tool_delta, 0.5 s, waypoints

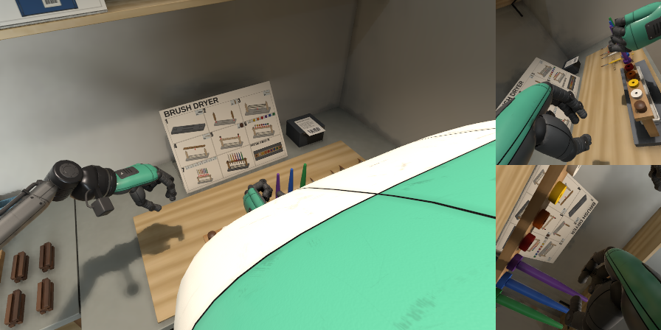R 42 515 495, 56 4 83, -83 -4 56, 10, tips 17 29 106, 18 64 108, 6 43 68, -10 41 59, -21 39 54. L -225 512 461, 23 96 13, -66 26 -70, 22, tips 15 -28 124, 24 -65 125, 7 -65 125, -10 -40 66, -21 -39 60. Base. Camera 763, -3 66 75, 100 5 0

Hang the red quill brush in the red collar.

R420469570501500500501t500500501i500500500m500500506r500500506l500500505 L500500500500500500501t500500500i500500500m500500500r500500500l500500500 B500500500
